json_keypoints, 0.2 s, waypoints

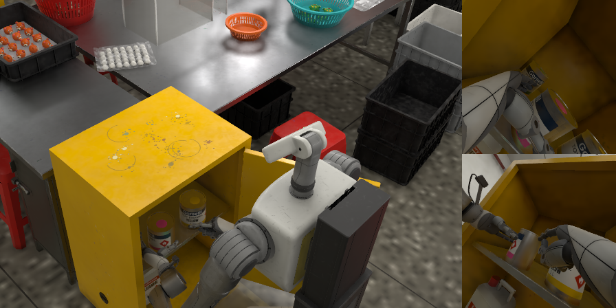R 514 -74 57, 63 52 -57, 53 24 81, 0, tips 27 85 102, 31 118 131, 5 43 71, -10 40 63. L 601 73 94, 58 -81 -9, -81 -58 0, 104, tips 7 22 127, 25 -125 128, 7 -125 128, -11 -126 124. Camera -510 966 1797, 49 -57 -66, -73 -68 5
{"right": {"points": [438.5, -137.2, 125.7, 508.8, -76.8, 48.8, 519.5, -71.9, 65.0], "thumb": [27.2, 85.4, 101.7], "index": [31.0, 118.4, 131.1], "middle": [5.4, 43.1, 70.8], "ring": [-10.5, 40.3, 63.4]}, "left": {"points": [531.6, 170.0, 104.8, 550.6, 36.8, 93.7, 651.3, 108.6, 93.9], "thumb": [7.4, 22.1, 126.6], "index": [24.6, -125.1, 127.8], "middle": [6.6, -125.1, 128.4], "ring": [-11.3, -125.5, 123.8]}}

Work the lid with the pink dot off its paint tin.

{"right": {"points": [438.5, -137.2, 125.7, 508.7, -76.8, 48.7, 519.4, -71.9, 64.9], "thumb": [27.4, 84.7, 102.1], "index": [31.0, 118.2, 131.2], "middle": [5.7, 42.8, 69.4], "ring": [-10.4, 40.3, 63.3]}, "left": {"points": [532.9, 167.3, 104.5, 552.0, 34.1, 93.2, 652.7, 106.0, 93.4], "thumb": [6.9, 22.1, 126.5], "index": [24.6, -125.1, 127.9], "middle": [6.6, -125.2, 128.6], "ring": [-11.4, -125.5, 123.9]}}
